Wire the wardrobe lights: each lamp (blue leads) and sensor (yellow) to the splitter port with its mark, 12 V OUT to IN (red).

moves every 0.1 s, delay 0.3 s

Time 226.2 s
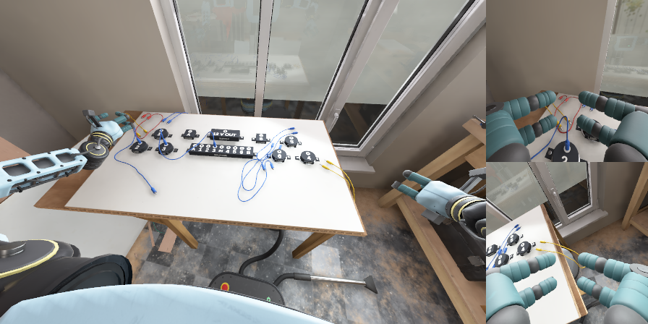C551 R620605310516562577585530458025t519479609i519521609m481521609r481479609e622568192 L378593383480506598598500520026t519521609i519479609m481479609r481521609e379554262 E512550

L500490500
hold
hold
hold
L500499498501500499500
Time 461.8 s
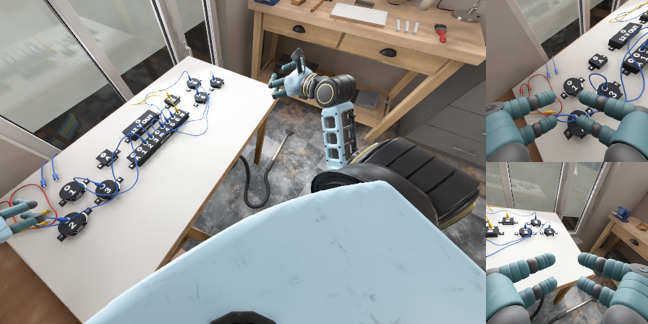C562 R532590378453536580577472558025t519479609i519521609m481521609r481479609e577616277 L366603270460562567592523533026t519521609i519479609m481479609r481521609e416597168 E470561

B492525460
B490533447
B489539437
B489543431
B488545427
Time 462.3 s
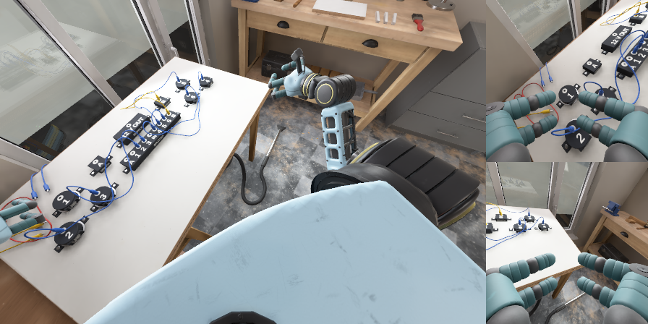C562 R531590377452537580577473558025t519479609i519521609m481521609r481479609e575616277 L366603270460562567591524533026t519521609i519479609m481479609r481521609e416597166 E470561

B488546426
B488545428
B489541435
B490535444
B492528455
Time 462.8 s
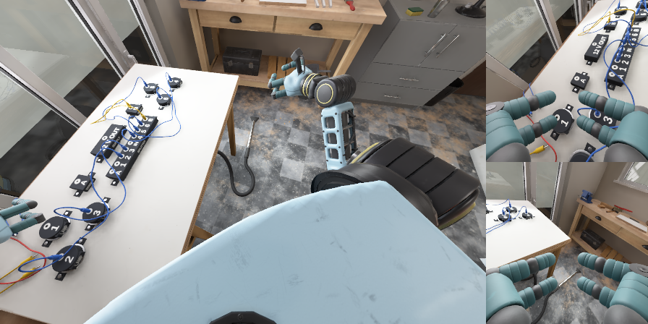C562 R532590377452536580577472558025t519479609i519521609m481521609r481479609e576616279 L366603270460562567591523533026t519521609i519479609m481479609r481521609e418597167 E470561

B494519467
B496510483
hold
hold
hold
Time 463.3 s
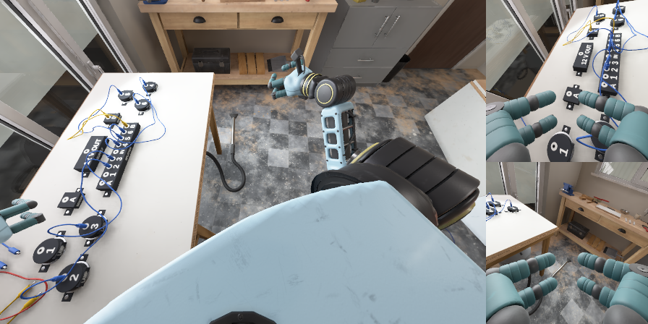C562 R532590378453536580577472558025t519479609i519521609m481521609r481479609e576617277 L366603270460562567591523533026t519521609i519479609m481479609r481521609e415597168 E470561

hold
hold
hold
hold
hold
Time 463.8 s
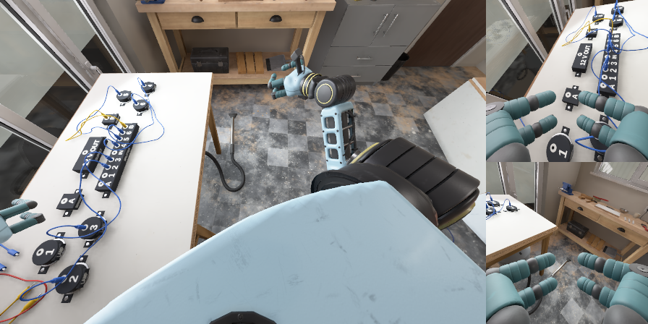C562 R531590377452536580577472558025t519479609i519521609m481521609r481479609e575617275 L366602270460562567591524533026t519521609i519479609m481479609r481521609e414597167 E470561

E508498
E530494
E562487
E596479
E621473
E633471
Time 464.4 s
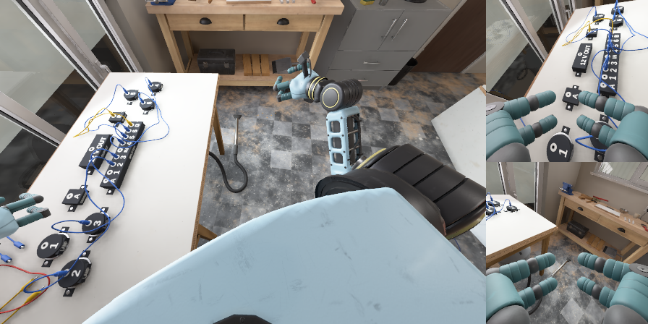C560 R546591373461536585582472550025t519479609i519521609m481521609r481479609e579617267 L370603284467562571594524523026t519521609i519479609m481479609r481521609e407598177 E476560

E630471
E613475
E582482
hold
hold
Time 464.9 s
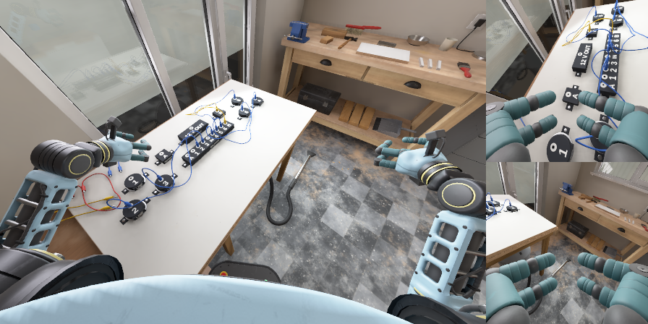C553 R618593323515536592596472495025t519479609i519521609m481521609r481479609e585619217 L422605348513562577591524466026t519521609i519479609m481479609r481521609e393600239 E510553

hold
hold
hold
hold
hold
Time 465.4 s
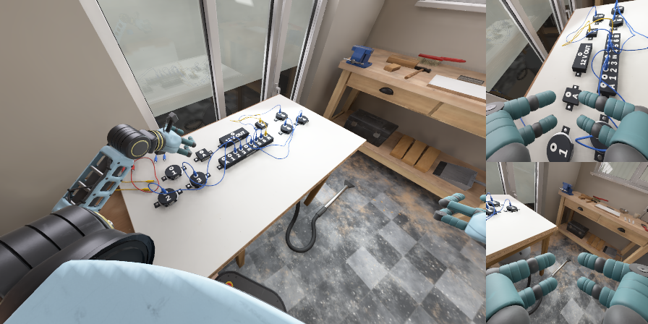C550 R635594295535536586593472474025t519479609i519521609m481521609r481479609e580620199 L450606363529562573582524447026t519521609i519479609m481479609r481521609e397601262 E522550

L491503505494497498500
L482506509487492496500
L470509515479487494500
L462511519474483494500t500495500i500505500m500505500r500495500
L458512520471479494500
L456513520470477495500t500497500i500503500m500502500r500498500e492469540
L456513519471476497500t500497498i500506497m500505497r500494497
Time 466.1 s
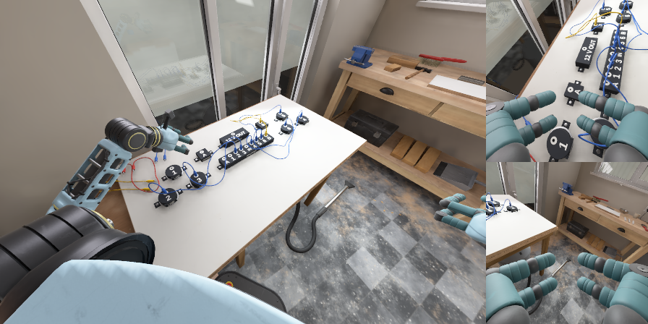C550 R635594295535536586593472474025t519479609i519521609m481521609r481479609e580620199 L443609366526572564588510453026t519521609i519479609m481480609r481521609e396598270 E522550

L455513519472475499500t500499500i500501500m500501500r500499500
L455513518473474501500t500497498i500505497m500505497r500495497
L453513517473473503500t500500501i500499501m500499501r500501501
L452515516475472505500
L453520516477474507500m500498502r500502502
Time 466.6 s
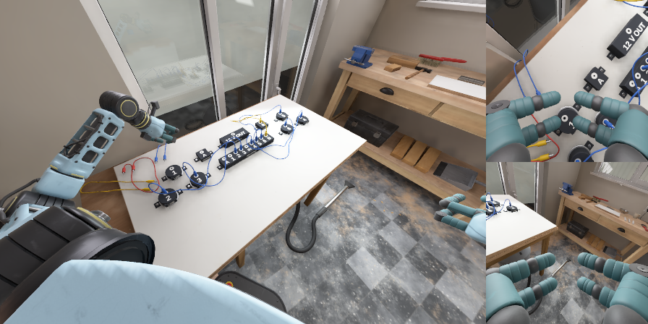C550 R635594295535536586593472474025t519479609i519521609m481521609r481479609e580620199 L423615373514593533599490487014t519516608i519485608m481485608r481515608e394583287 E522550

L462536514484481506500
L471550512491490505500
L480552509
L486542506
L493525504
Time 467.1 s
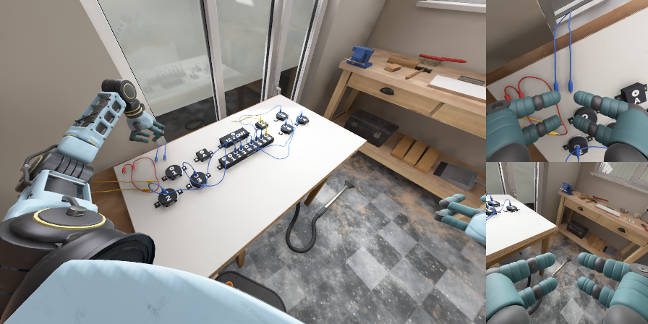C550 R635594295535536586593472474025t519479609i519521609m481521609r481479609e580620199 L403625379502600501596498527014t519515609i519485609m481484609r481515609e404580303 E522550

hold
L500505502
hold
hold
hold
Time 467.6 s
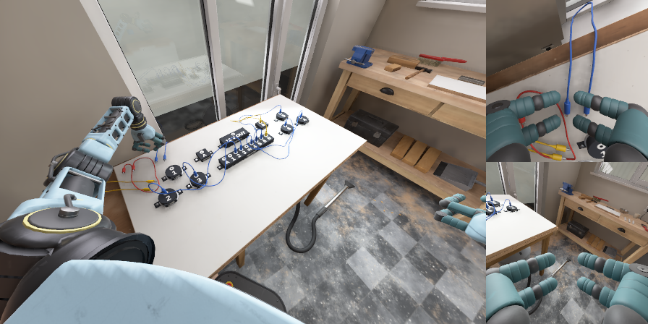C550 R635594295535536586593472474025t519479609i519521609m481521609r481479609e580620199 L399638380500600500596500528015t519515609i519485609m481484609r481516609e407582305 E522550

hold
hold
hold
L499502502
L499502503
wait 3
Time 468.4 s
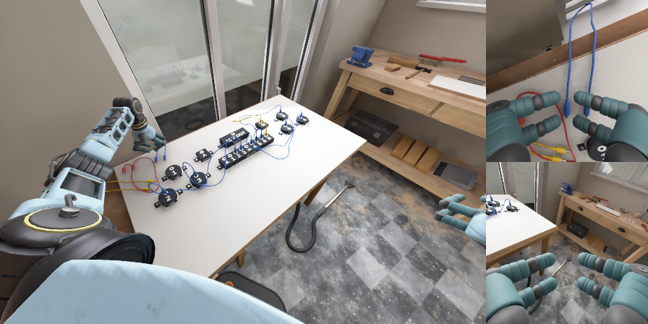C550 R635594295535536586593472474025t519479609i519521609m481521609r481479609e580620199 L399639381499600500596500528015t519515609i519485609m481484609r481516609e407583305 E522550

L499507500t500498500i500502500m500502500r500498500
L499513500t500498499i500502499m500503499r500497499
L499518500t500494496i500509494m500509494r500490494
L499519501t500498499i500503499m500503499r500497498
L499518501t500494496i500509494m500509494r500491494
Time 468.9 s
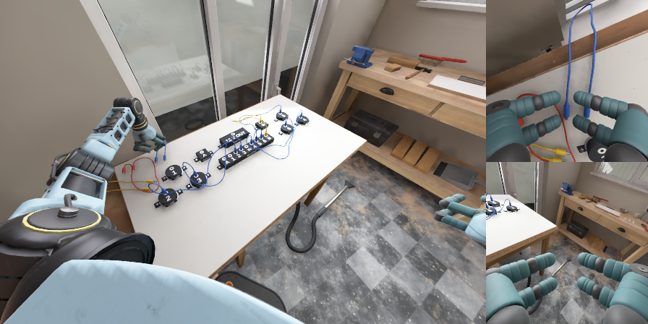C550 R635594295535536586593472474025t519479609i519521609m481521609r481479609e580620199 L399641381499600500596500528012t519514609i519486609m481486609r481514609e408583306 E522550

L499517501t500500501i500500501m500500501r500499501
L499514501t500496498i500506497m500506497r500494497
L499511501t500502504i500496505m500496505r500504505
L499510501t500502503m500496504
L499510500r500505504
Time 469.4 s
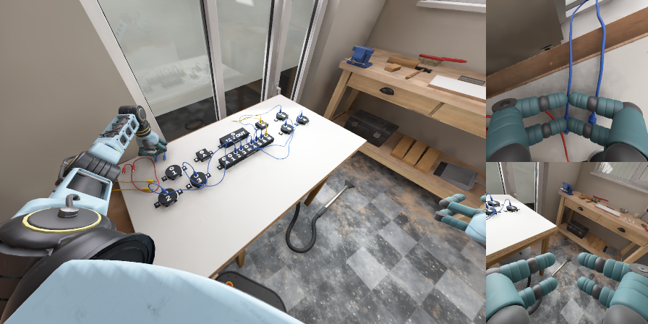C550 R635594295535536586593472474025t519479609i519521609m481521609r481479609e580620199 L399648381500600500596500528001t519509606i519492605m481492605r481507605e410585306 E522550

L499507500
L499506500r500503502
Lt500496501i500504501r500502501
Lr500501501
Lt500496501
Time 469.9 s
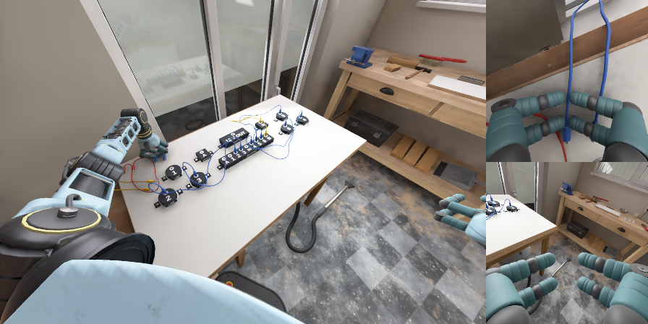C550 R635594295535536586593472474025t519479609i519521609m481521609r481479609e580620199 L398650381500600501596500528004t519510608i519490608m481490608r481510608e411586307 E522550

Lt500496501i500504501
Lt500496501m500499501
Lt500499500i500502500
Lt500495496i500508494m500508495r500493495
Lt500491491i500515487m500515488r500485488
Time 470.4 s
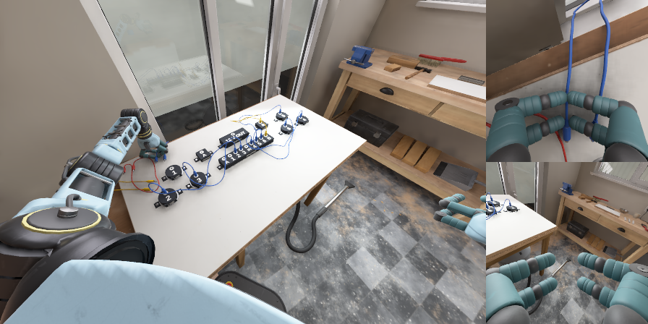C550 R635594295535536586593473474025t519479609i519521609m481521609r481479609e580620199 L398650382499600501596500528000t518506609i519493609m481489608r481510608e411586307 E522550

Lt500487488i500519481m500519483r500481483
L500503500t500488490i500518483m500516485r500483485
L500501500t500489492i500516486m500514488r500486489
L499499500t500491493i500514489m500511491r500490493
L499498501t500493495i500511492m500509494r500493495
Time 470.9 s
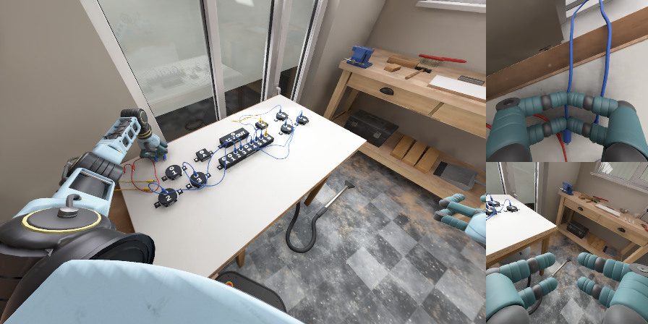C550 R635594295535536586593472474025t519479609i519521609m481521609r481479609e580620199 L398650381499600501596500528000t519505607i519494607m481493606r481505605e411586307 E522550

L499495501
L500492501i500512491r500492494
L500487500t500493495i500511492m500508494
L499483500t500494496i500509494m500506496r500494496
L499478501
